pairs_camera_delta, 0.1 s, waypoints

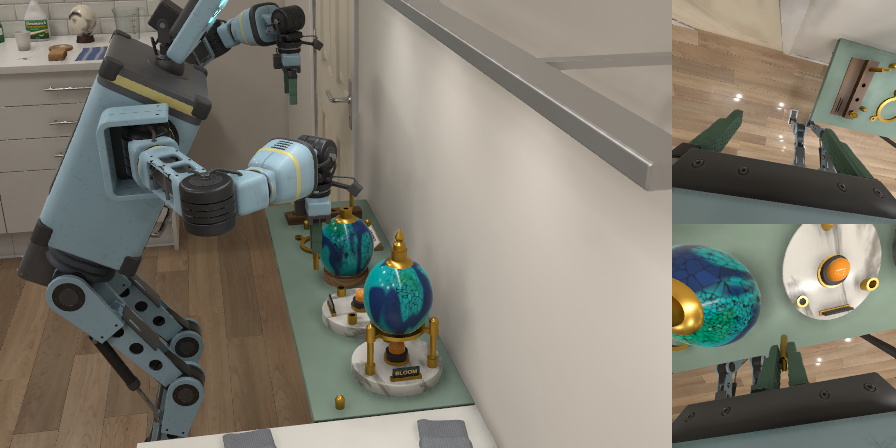R -43 46 1776, 0 91 41, 17 40 -90, 11. L -127 -364 2324, 1 91 41, 17 40 -90, 110. Base. Camera 1694, -1 -91 -41

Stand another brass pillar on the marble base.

R: position x=+20 y=+21 z=-45 rotation rx=+0.0 ry=+0.7 rz=-0.6 grip=-11 | L: position x=-1 y=+0 z=+0 | base forward=+1 left=+0 turn_left=+0.0
